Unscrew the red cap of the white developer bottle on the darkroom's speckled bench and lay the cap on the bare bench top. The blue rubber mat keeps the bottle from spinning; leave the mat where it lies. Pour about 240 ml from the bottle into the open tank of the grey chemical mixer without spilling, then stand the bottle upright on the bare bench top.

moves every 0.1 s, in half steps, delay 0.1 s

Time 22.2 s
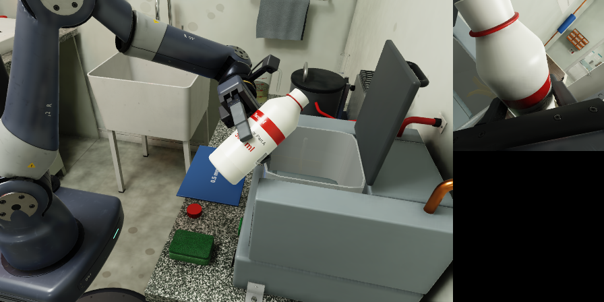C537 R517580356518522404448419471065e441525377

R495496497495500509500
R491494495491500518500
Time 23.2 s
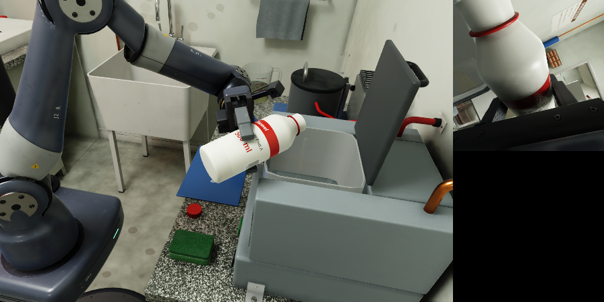C537 R514582354513505401487401493065e447528380

R500490500487500522500
R500488498491500520500
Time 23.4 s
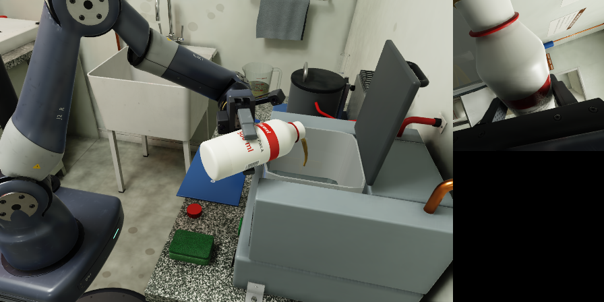C537 R514582354512501401498400499065e448529381

R500488498492500515500
R500488500494500511500
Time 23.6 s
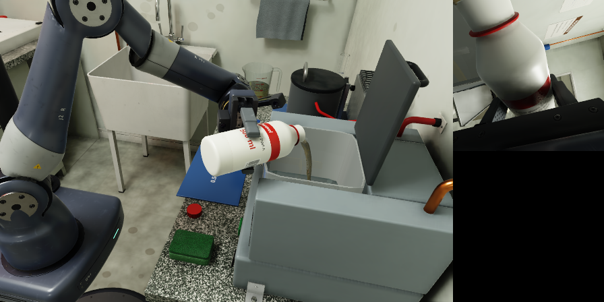C537 R515581355512498401506400503065e449530381

R500490500495500507500
R500492498495500505500
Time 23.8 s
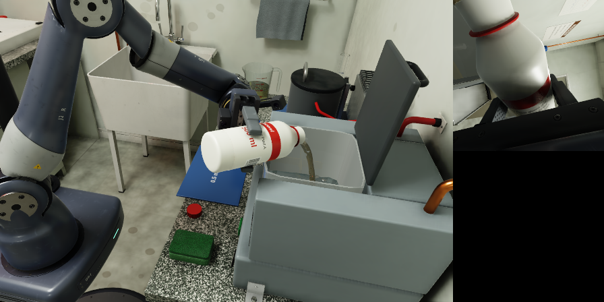C537 R515580355512496401511401506065e449530382

hold
R498496498
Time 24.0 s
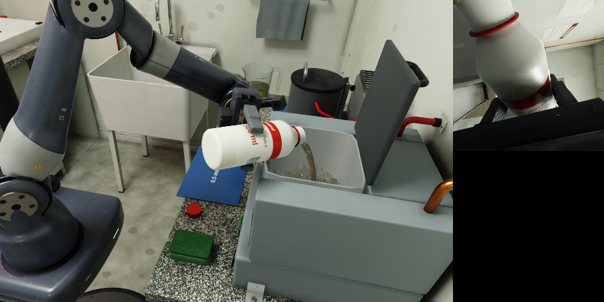C537 R515579355512494401513401507065e449530382

R498496498500500500500
hold
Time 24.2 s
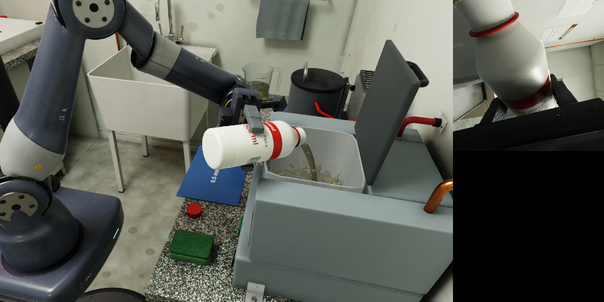C537 R515579355512494401513401508065e449530382

hold
hold
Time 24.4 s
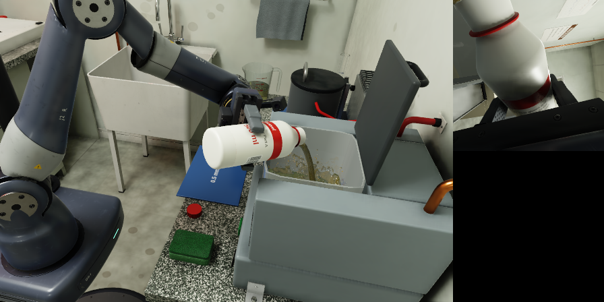C537 R515579355512494401514401508065e449530382

hold
hold
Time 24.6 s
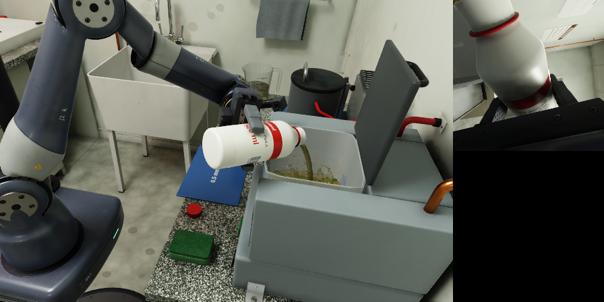C537 R515579355512494401514401508065e449530382

hold
hold
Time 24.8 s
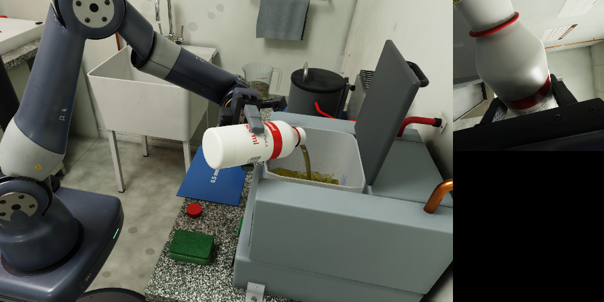C537 R515579355512494401514401508065e449530382

hold
hold
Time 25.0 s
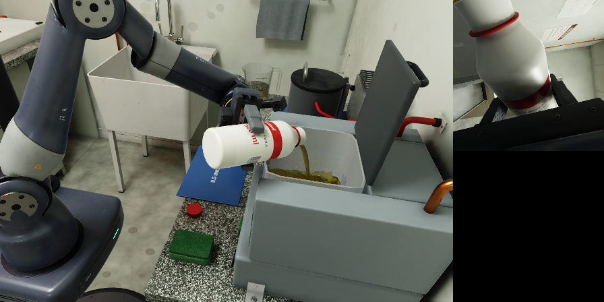C537 R515579355512494401514401508065e449530382

hold
hold
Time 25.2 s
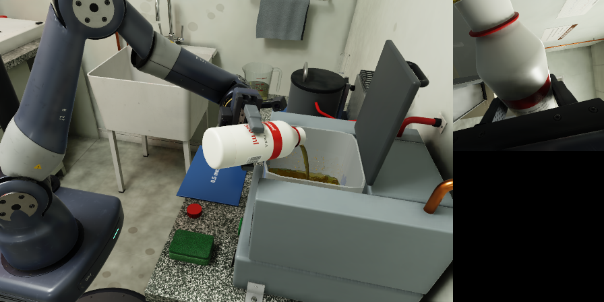C537 R515579355512494401514401508065e449530382

R495500497505500493500
R493506495508500487500
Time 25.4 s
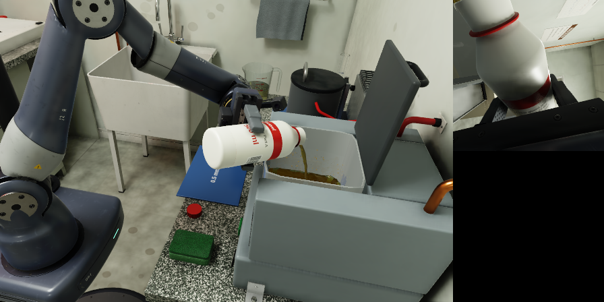C537 R515579355512494401514401508065e449530382

R491510495513500478500
R493510495515500469500
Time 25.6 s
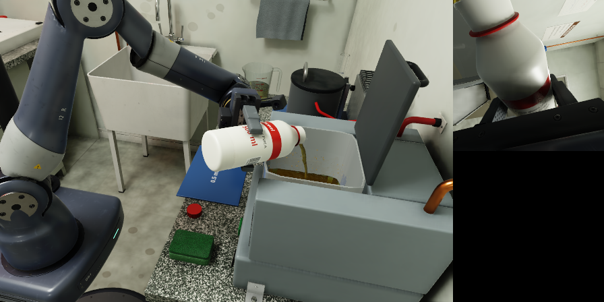C537 R515580355512496401509401505065e449530381

R493502497519500466500
R495494497519500466500
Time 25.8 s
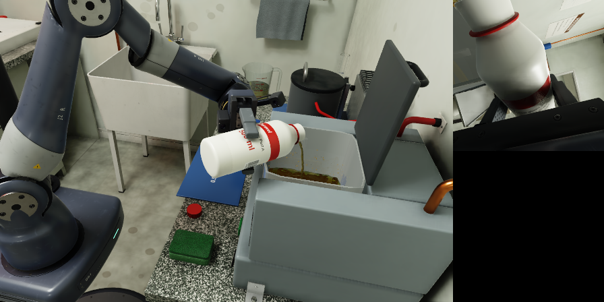C537 R514582354512501401498400499065e448529381

R498490498519500466500
R500488500517500469500
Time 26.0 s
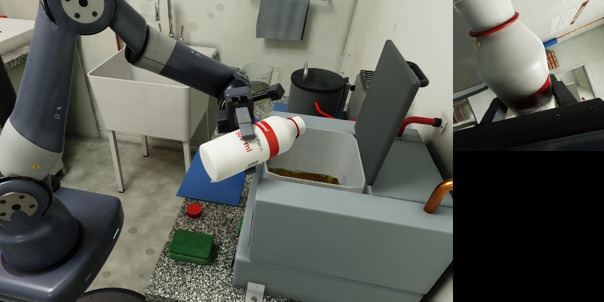C537 R514581354513506401485401492065e446528380

R504488501517500469500
R507492503517500469500
